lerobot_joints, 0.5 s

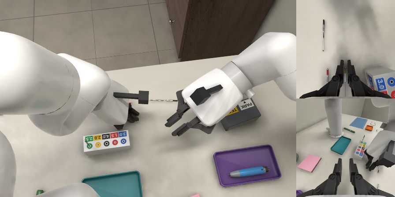R joints 9 13 29 134 76 60 -144, 297 82 145, -46 78 -43, 85 52 4, 18. L joints -18 4 29 154 58 34 -137, 371 198 29, -5 -50 -87, -100 10 0, 8. Camera 77 166 768, 42 -2 -91, -5 -100 0
{"right_j1.pos": 8.7, "right_j2.pos": 13.1, "right_j3.pos": 29.0, "right_j4.pos": 134.2, "right_j5.pos": 76.0, "right_j6.pos": 60.4, "right_j7.pos": -143.6, "right_grip.pos": 20, "left_j1.pos": -17.6, "left_j2.pos": 3.7, "left_j3.pos": 28.7, "left_j4.pos": 154.2, "left_j5.pos": 57.9, "left_j6.pos": 33.7, "left_j7.pos": -136.9, "left_grip.pos": 9}

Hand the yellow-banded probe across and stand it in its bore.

{"right_j1.pos": 8.7, "right_j2.pos": 13.1, "right_j3.pos": 29.0, "right_j4.pos": 134.2, "right_j5.pos": 76.0, "right_j6.pos": 60.4, "right_j7.pos": -143.6, "right_grip.pos": 20, "left_j1.pos": -17.6, "left_j2.pos": 3.9, "left_j3.pos": 28.7, "left_j4.pos": 154.2, "left_j5.pos": 58.1, "left_j6.pos": 33.5, "left_j7.pos": -137.1, "left_grip.pos": 0}
